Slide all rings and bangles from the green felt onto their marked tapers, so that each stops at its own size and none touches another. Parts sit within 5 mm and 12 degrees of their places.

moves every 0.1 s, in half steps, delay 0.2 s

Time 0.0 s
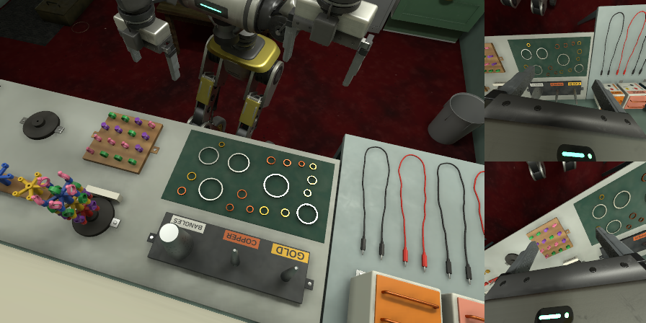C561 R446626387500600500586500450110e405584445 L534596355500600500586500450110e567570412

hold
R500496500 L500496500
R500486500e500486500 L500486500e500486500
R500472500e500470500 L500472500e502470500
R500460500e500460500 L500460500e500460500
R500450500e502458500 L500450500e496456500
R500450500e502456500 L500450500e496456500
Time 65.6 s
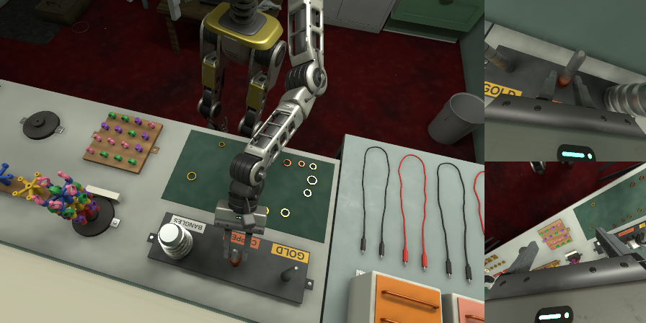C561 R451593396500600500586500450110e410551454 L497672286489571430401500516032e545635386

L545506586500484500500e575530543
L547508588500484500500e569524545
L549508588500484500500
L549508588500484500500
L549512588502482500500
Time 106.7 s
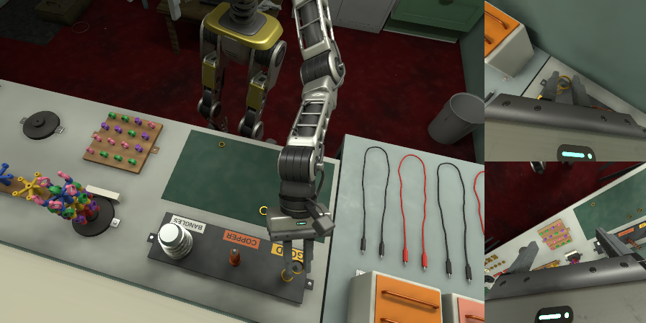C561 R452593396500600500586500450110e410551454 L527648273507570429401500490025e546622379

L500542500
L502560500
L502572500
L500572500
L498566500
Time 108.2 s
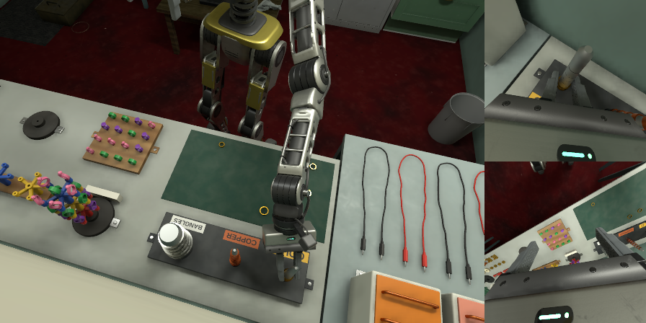C561 R452593396500600500586500450110e410551454 L527676273507571430400500490025e540628381

hold
L499500512
L493500535
L488504562500502500500
L482506580498506500500e572558551
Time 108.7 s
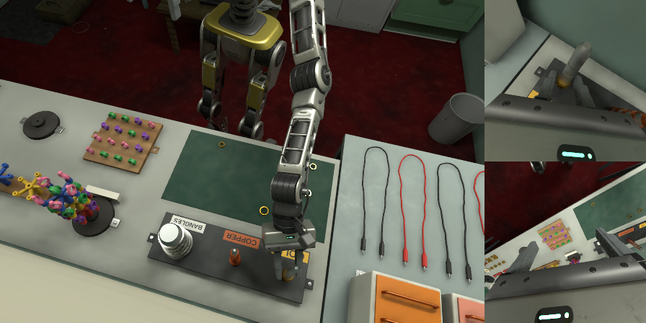C561 R451593396500600500586500450110e410551454 L527676276507571430400500490034e545632384

L475510593500510500500
L470512600500512500500
L466516602500512500500
L468520598502512500500
L472522581502512500500
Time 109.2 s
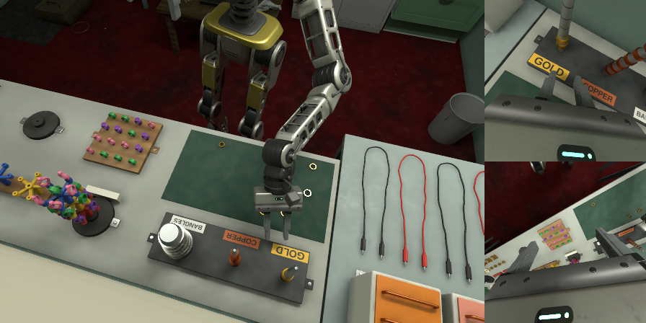C561 R452593396500600500586500450110e410551454 L520679302501570429400500499034e563644398

L480524558500508500500
L488520535500504500500
L493510515
hold
L500502500
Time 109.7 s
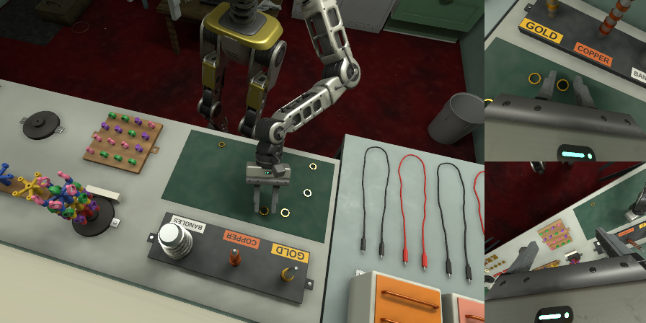C561 R452593396500600500586500450110e410551454 L515684316497570429400500505034e569646404

hold
L500506500
L500516502
L502522502
L502520500
L500514500
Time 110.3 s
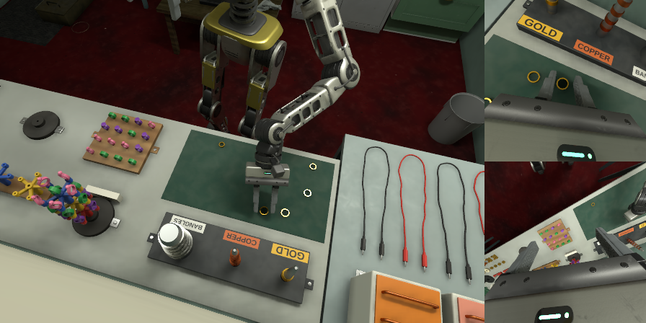C561 R452593396500600500586500450110e410551454 L515686316497571429400500505034e569647405

hold
L498502500
L500500500500502500466
L500500500
hold
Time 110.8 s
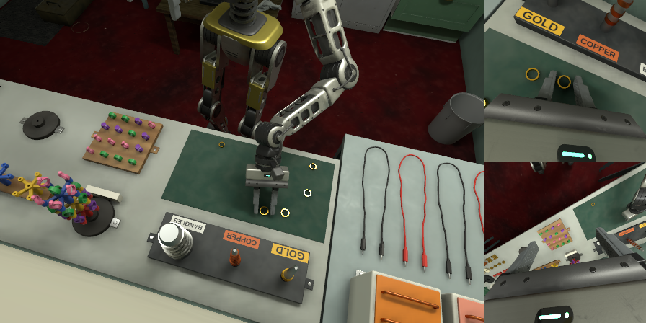C561 R452593396500600500586500450110e410551454 L515689316497571429400500505032e569647405

hold
hold
L502484496
L503460490500498500500
L507436473500496500500e496486478
L510422461500494500500
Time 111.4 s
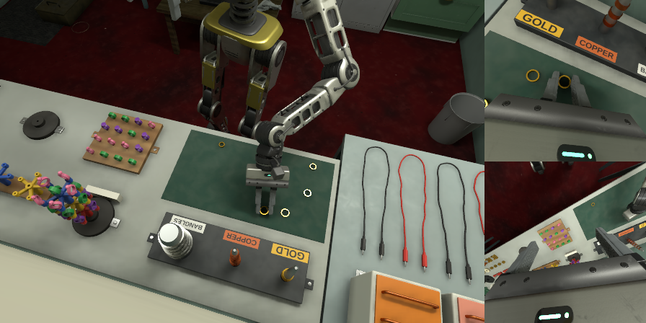C561 R452593396500600500586500450110e410551454 L515685315496571429400500505024e569646404

L513418450500494500500
L518418442500492500500
L520422436500492500500
L519424432500492500500
L521430426500490500500
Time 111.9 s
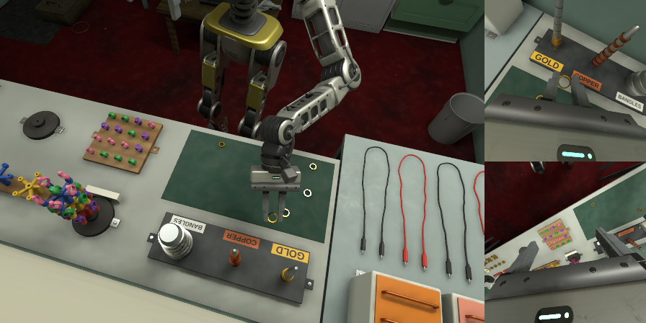C561 R452593396500600500586500450110e410551454 L519663301501571429400500499024e564638394

L522436421500490500500
L522452421498492500500
L520468424498492500500
L518486436
L513498452
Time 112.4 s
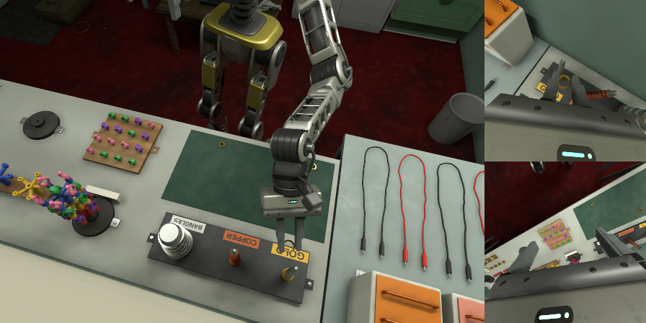C561 R452593396500600500586500450110e410551454 L526648280507571430400500490024e551626382

L507504473
hold
hold
hold
L502506500
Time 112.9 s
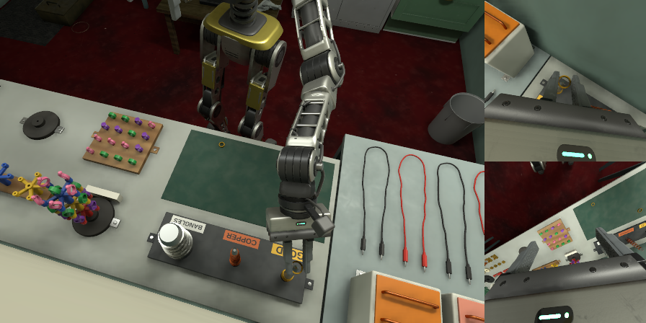C561 R452593396500600500586500450110e410551454 L527647273507571430401500490024e546621379

L502514500
L502526502
L500538502
L500552500
L500564500
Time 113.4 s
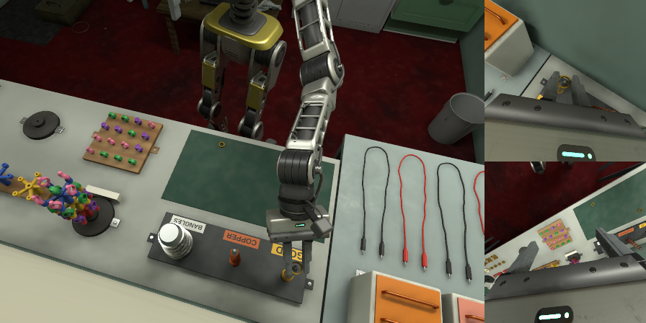C561 R452593396500600500586500450110e410551454 L528653273507571430401500490024e546623380

L498562500
L498556500
L500546500
L500536500
L500526500
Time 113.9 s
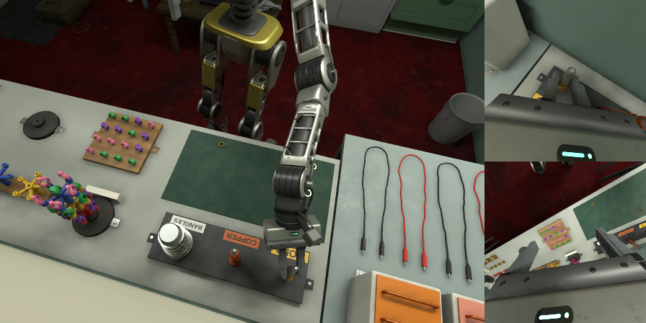C561 R452593396500600500586500450110e410551454 L527668273507571430401500490024e543627381

L500516500
L500506500
hold
hold
L500500500500500500510
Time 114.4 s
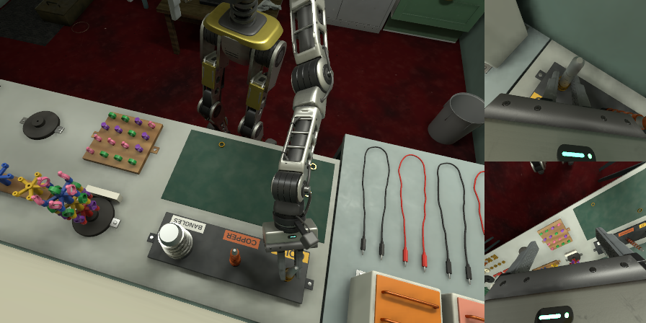C561 R452593396500600500586500450110e410551454 L527672273507571430401500490024e542628381

L500500500500500500509
hold
hold
L499500512
L499502534
L502506560500502500500
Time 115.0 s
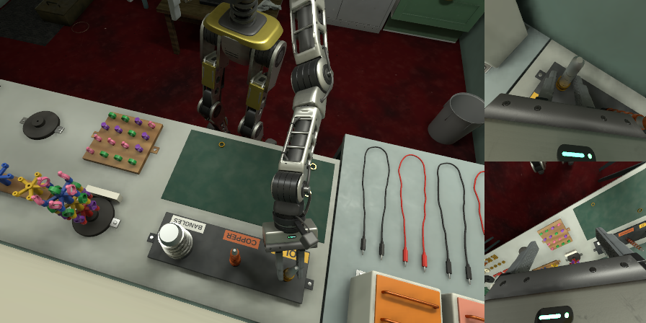C561 R452593396500600500586500450110e410551454 L527672273507571430401500490033e543629382

L502512580500506500500e580552552
L503518594500510500500
L506524602500514500500
L508528600502514500500
L507530592502512500500
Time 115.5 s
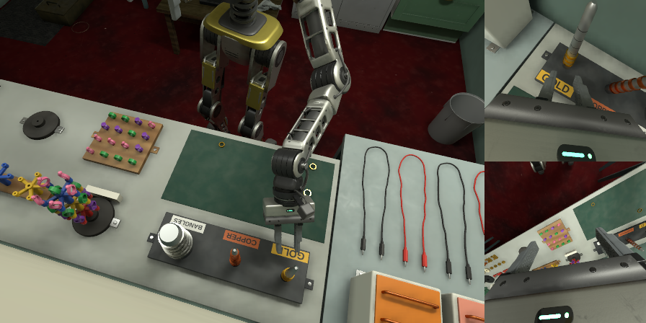C561 R452593396500600500586500450110e410551454 L528675293504570429400500495033e566641396

L506530576500510502500
L505528554500508502500
L503522532
L501512512502502500500
Le498506504
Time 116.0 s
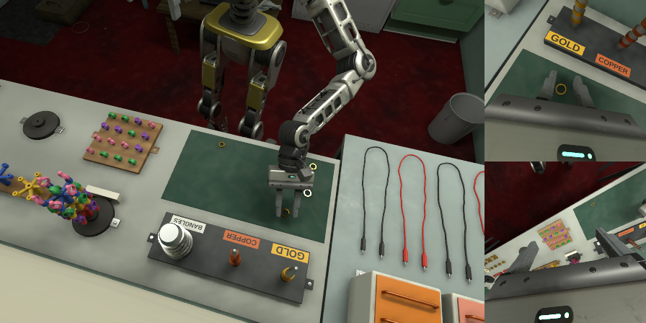C561 R452593396500600500586500450110e410551454 L530683314496571429400500505033e580641407

hold
L500502500500500500500
L500500500
L500506500
L500516500
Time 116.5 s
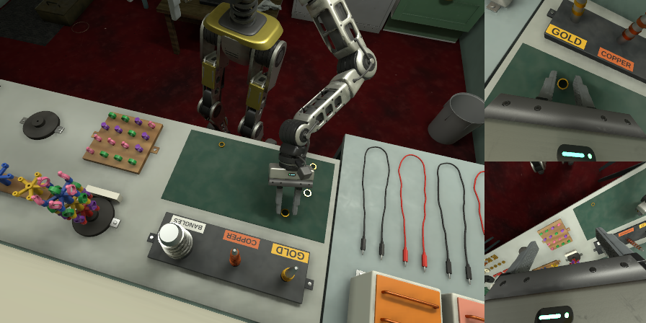C561 R452593396500600500586500450110e410551454 L530684315496571430400500505033e579642408

L498524500
L500522500
L500514500
hold
hold
